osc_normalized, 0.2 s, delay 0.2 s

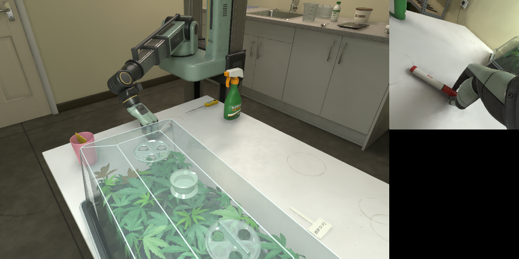R 500 410 15, 0 0 -100, -27 96 0, 4, tips 15 33 124, 16 60 125, 6 44 73, -10 40 65. Camera 886 1164 566, -53 -66 -53, -78 63 0

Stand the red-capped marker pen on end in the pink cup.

[0.002, 0.002, 0.078, 0.000, 0.000, 0.000, 1.00, 0.000, 0.000, 0.000, 0.000, 0.000, 0.000, 0.000, 0.001, -0.007, 0.000, 0.000, -0.008]
